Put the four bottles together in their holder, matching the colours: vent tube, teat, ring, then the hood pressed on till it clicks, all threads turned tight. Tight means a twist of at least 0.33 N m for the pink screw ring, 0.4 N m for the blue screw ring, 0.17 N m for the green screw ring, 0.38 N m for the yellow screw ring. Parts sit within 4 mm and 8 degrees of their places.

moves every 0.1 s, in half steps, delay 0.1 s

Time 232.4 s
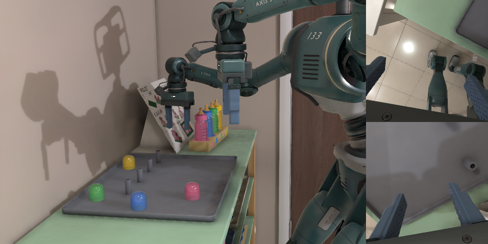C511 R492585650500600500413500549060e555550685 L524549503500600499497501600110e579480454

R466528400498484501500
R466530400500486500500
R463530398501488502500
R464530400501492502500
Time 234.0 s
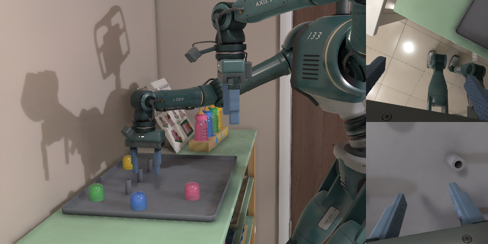C511 R470604585500600500405500530060e530549629 L524549503500600499497501600110e579480454

hold
B501502502
B503509510
B505517520
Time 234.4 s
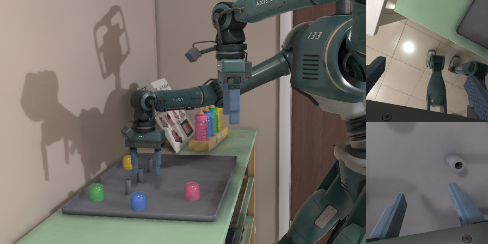C511 R469604584500600500404500530060e530550629 L524548502500600499497501600110e579480453

B507524527
B508527529
B508525528
B506520522
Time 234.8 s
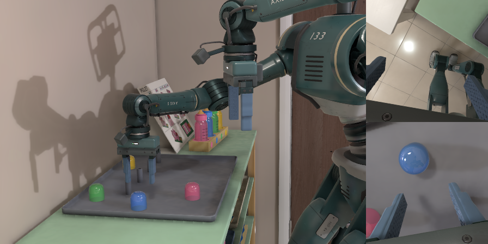C511 R466604561500600500402500522060e524550613 L528549484500600499489501599110e586480442

B503512513
hold
hold
hold
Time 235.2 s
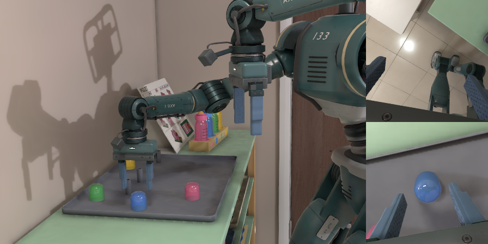C511 R466604551500600500402500518060e521550603 L530549477500600500485500599110e590480434

hold
hold
hold
hold
R501526504
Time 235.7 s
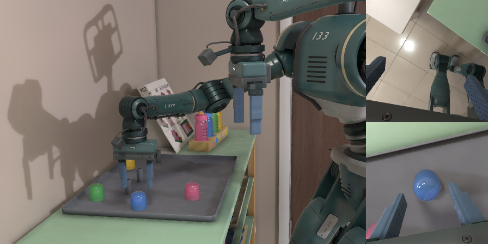C511 R466604552500600500402500519060e521550603 L530549477500600499485501599110e590480435

R504552505
R503560503
R501550502
R500528500
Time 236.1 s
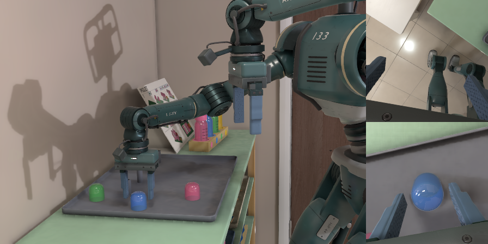C511 R466613553500600500402500519060e522553602 L529549477500600499485501599110e590480435

hold
hold
hold
R500500500500500500477
hold
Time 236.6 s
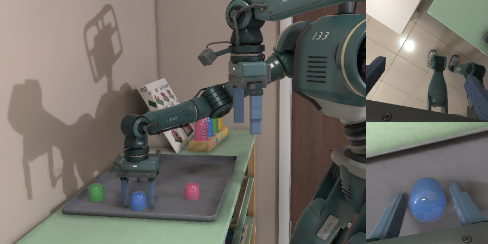C511 R466616553500600500402500518060e523553602 L530549477500600499485501599110e590480435

hold
hold
hold
hold
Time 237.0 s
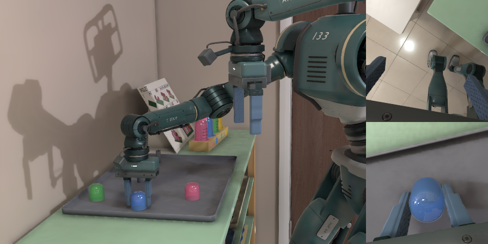C511 R466616553500600500402500519041e523553602 L530549477500600499485501599110e590480435

R500486504
R502464512500500500496
R507450534500502500500
R513452566499506498500
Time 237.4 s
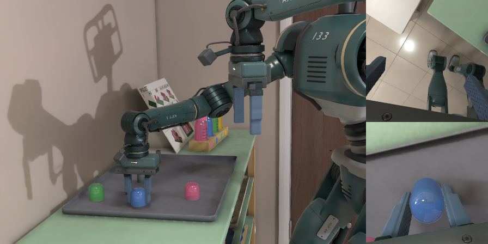C511 R467613554499600500402500518040e522553604 L529549477500600499485501599110e590480435

R517462588499506498500
R520468597502506499500
R522472601501506497500
R521474599499508498500
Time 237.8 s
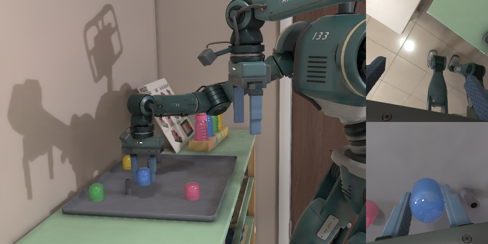C511 R470604571499600500403499522040e523555624 L529549477500600499485501599110e590480435

R521476599499508498500
R519476600500506500500
R520478602502506499500
R522478601502506499500
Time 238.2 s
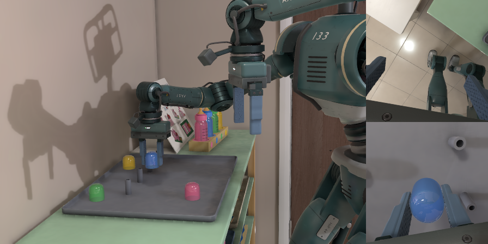C511 R474598593500600500404500528040e529555643 L529549477500600499485501599110e590480435

R522476601500506500500
R521476599499508498500
R521476599499508498500
R520478597500506500500
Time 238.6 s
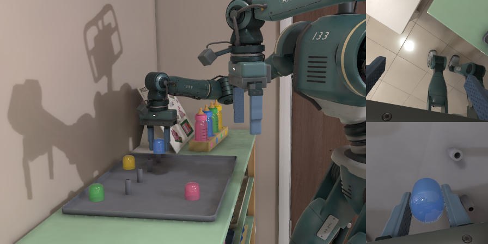C511 R479593615500600500405500533040e538551659 L530549477500600499485501599110e590480435

R520476602500506500500
R519476600500506500500
R520476602500508500500
R522478601502508499500
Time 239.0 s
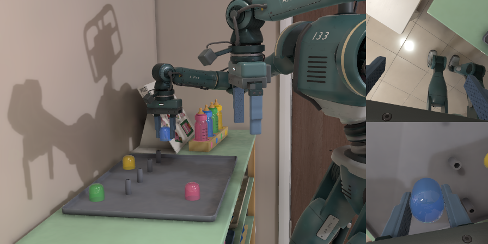C511 R483587637500600500407500537040e548545673 L530549477500600499485501599110e590480435

R521476599502506499500
R519476600500506500500
R519476600500506500500
R521478599500506500500
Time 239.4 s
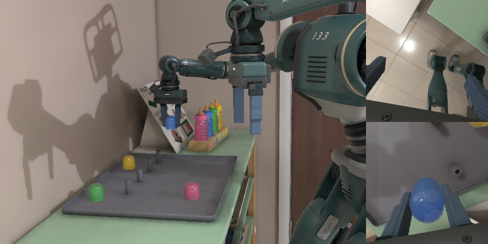C511 R487582659500600500409500542040e558536682 L529549477500600499485501599110e590480435

R521476599500508500500
R521476599502508499500
R522476601502506499500
R521478599500506500500
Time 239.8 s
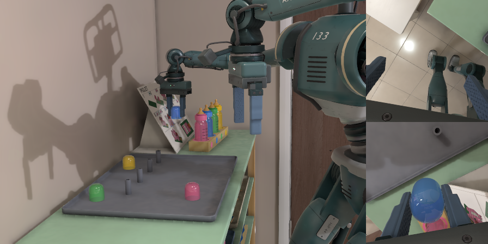C511 R491577681500600500412500547040e566528686 L530549477500600499485501599110e590480435

R522476601500508500500
R522476601502508499500
R520480595502506499500
R517486588500506500500
